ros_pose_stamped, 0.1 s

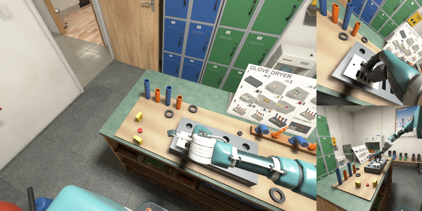R 431 -8 129, 3 3 -100, 100 -4 3, 7, tips 15 35 124, 23 56 126, 7 57 125, -10 42 56, -22 41 51. Base. Camera 123 27 732, 56 25 -79, 40 -92 0
pose: {position: {x: 0.4313, y: -0.0085, z: 0.1295}, orientation: {x: -0.720, y: -0.694, z: -0.021, w: 0.002}}
gripper: {position: 0.0067}
thumb: {thumb_x: 0.0149, thumb_y: 0.0350, thumb_z: 0.1242}
index: {index_x: 0.0233, index_y: 0.0563, index_z: 0.1259}
middle: {middle_x: 0.0071, middle_y: 0.0571, middle_z: 0.1254}
ring: {ring_x: -0.0100, ring_y: 0.0422, ring_z: 0.0560}
little: {little_x: -0.0218, little_y: 0.0414, little_z: 0.0508}
base: {forward: 0.0000, left: 0.0000, turn_left: 0.000}

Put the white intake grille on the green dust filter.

pose: {position: {x: 0.4319, y: -0.0084, z: 0.1279}, orientation: {x: -0.721, y: -0.693, z: -0.026, w: 0.004}}
gripper: {position: 0.0000}
thumb: {thumb_x: 0.0183, thumb_y: 0.0548, thumb_z: 0.1163}
index: {index_x: 0.0211, index_y: 0.0449, index_z: 0.1217}
middle: {middle_x: 0.0054, middle_y: 0.0480, middle_z: 0.1203}
ring: {ring_x: -0.0105, ring_y: 0.0418, ring_z: 0.0566}
little: {little_x: -0.0211, little_y: 0.0405, little_z: 0.0515}
base: {forward: -0.0001, left: -0.0001, turn_left: 0.000}
